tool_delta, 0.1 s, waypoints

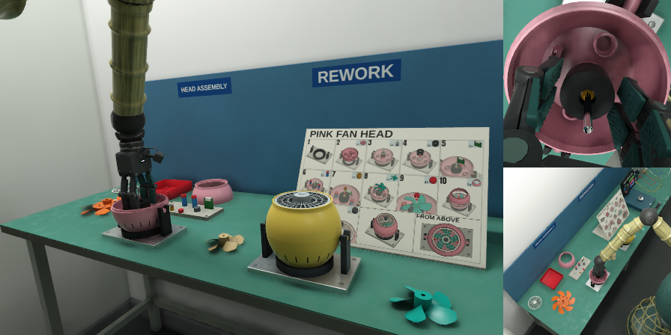R -333 269 878, 0 100 0, -37 0 -93, 60. Base. Camera 366, -1 21 98, 100 7 0

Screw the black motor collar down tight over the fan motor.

R500500499500500446500
